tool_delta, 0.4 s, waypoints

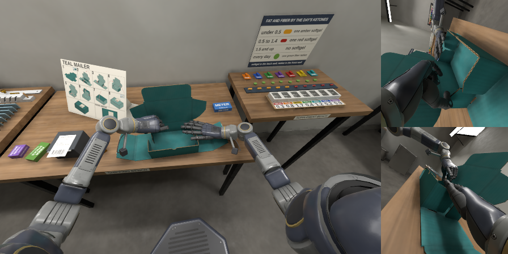R 30 604 417, -61 78 10, -78 -62 11, 29, tips 56 103 75, 27 141 101, 4 154 102, -17 145 97, -40 123 85. L -156 546 440, 16 81 57, -98 20 -2, 28, tips 16 -17 107, 16 -77 107, 6 -43 75, -10 -40 66, -22 -39 59. Base. Head -9 50. Camera 622, 0 77 64, 100 0 0

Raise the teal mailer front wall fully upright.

R511498514497513511501t501499502i500503496m500499500 L503503509502501499504t504503500i499500500m500500500r500500500l500500500 B500500500
